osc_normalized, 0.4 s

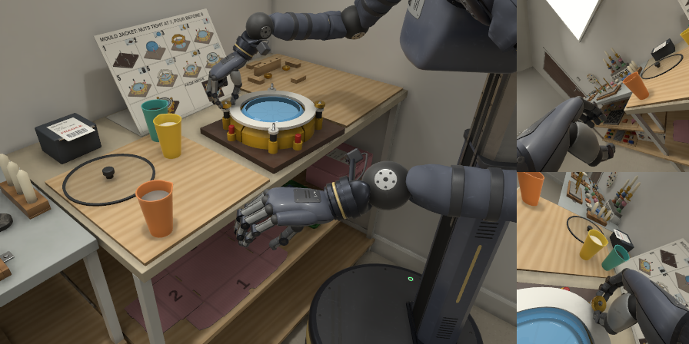R 548 -189 902, 0 1 -100, 91 41 0, 21, tips 13 27 124, 24 63 125, 7 63 125, -10 43 56, -22 42 51. L 374 354 916, 50 7 -87, -86 -11 -50, 44, tips 15 -18 124, 21 -76 125, 4 -77 125, -12 -77 121, -27 -78 109. Base. Camera 302 863 1396, 12 -82 -56, -99 -14 -1

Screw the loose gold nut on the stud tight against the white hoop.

[0.000, 0.000, 0.000, 0.000, 0.000, 0.000, 0.37, -0.022, -0.088, 0.013, 0.008, 0.061, 0.008, 0.006, 0.059, 0.015, 0.000, 0.000, 0.000, 0.000, 0.000, 0.000, 0.000, 0.000, 0.000, 0.000, 0.000, 0.000, 0.09, 0.000, 0.000, 0.000, 0.000, 0.000, 0.000, 0.000, 0.000, 0.000, 0.000, 0.000, 0.000, 0.000, 0.000, 0.000, 0.000, 0.000, 0.000]
